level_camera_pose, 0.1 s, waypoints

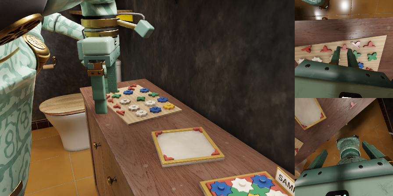R -86 168 457, 0 100 0, -4 0 -100, 110. L -187 342 1004, 0 100 0, -14 0 99, 23. Base. Camera 1169, -1 36 93, 100 3 0
R478542364500600500496500400110 L453585501500600500486500599023 B500500500

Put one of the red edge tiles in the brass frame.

L453588502499600500485500599023 B500500499
